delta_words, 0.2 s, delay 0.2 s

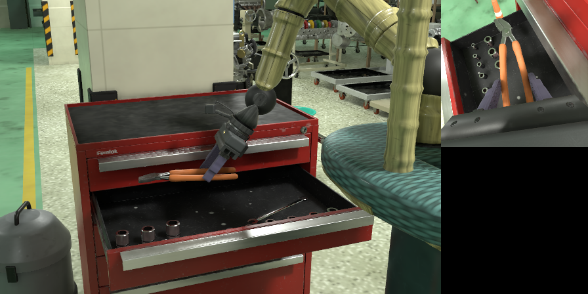R -37 462 1203, -59 80 -8, -13 0 99, 58. Camera 605, 0 31 95, 100 1 0

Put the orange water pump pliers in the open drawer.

R right 1 down 12 away 1 tipaway 0 close 10
